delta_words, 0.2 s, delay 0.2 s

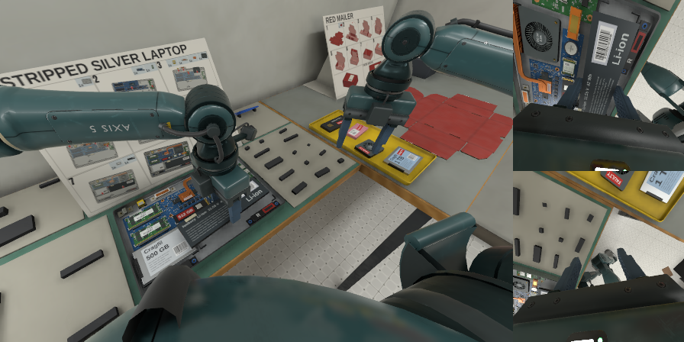R 231 289 364, -1 100 0, 96 1 -27, 67. L -65 349 239, -1 100 -1, 66 0 -75, 57. Base. Head -20 46. Camera 402, 0 72 70, 100 0 0

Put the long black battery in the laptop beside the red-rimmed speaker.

R right 0 L right 13 down 19 away 9 cw 3 tipright 1 close 11 B500500500
